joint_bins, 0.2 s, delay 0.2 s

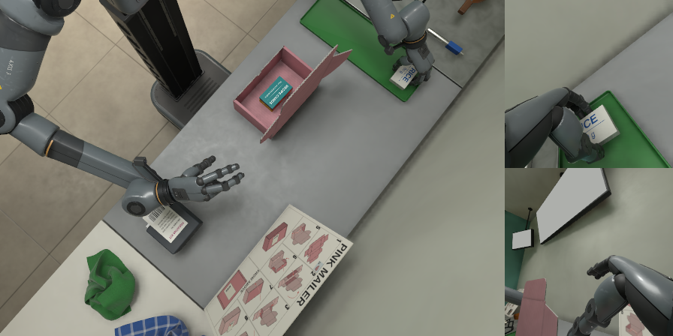R joints -7 65 -24 97 8 49 83, 507 -261 264, 24 91 -33, 68 8 73, 96, tips 17 -13 122, 29 102 125, 6 107 125, -13 40 67. L joints 51 38 -66 37 67 -27 19, 735 382 20, 1 0 -100, -100 -5 -1, 56, tips 16 -7 123, 26 -79 125, 6 -80 125, -13 -40 66. Torso joints 805. Base. Camera 626 -299 1011, -8 11 -99, 76 64 1

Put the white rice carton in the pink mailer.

128 128 128 128 128 128 128 255 128 128 128 128 128 128 128 128 128 128 128 128 128 128 128 128 128 128 128 102 128 126 128 128 130 127 128 129 128 128 128 126 128 128 128 128
